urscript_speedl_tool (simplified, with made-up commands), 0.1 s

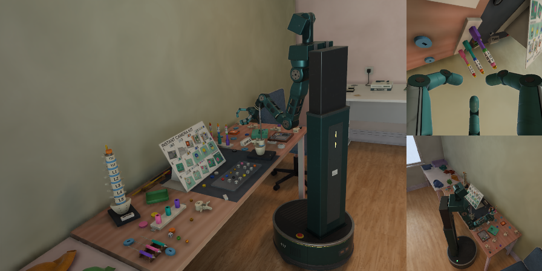R 180 675 2138, -91 39 -13, -28 -82 -50, 46, tips 0 -32 136, 27 16 136, -27 16 136. Base. Camera 841, -4 33 94, 99 12 0

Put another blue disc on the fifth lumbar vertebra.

speedl(in_tool([-0.008, -0.050, 0.026, 0.19, 0.46, -0.48]), a=5)
rq_move(175)
set_thumb([0.000, 0.000, 0.000])
set_index([0.000, 0.000, 0.000])
set_middle([0.000, 0.000, 0.000])
set_base([0.000, 0.000, 0.00])
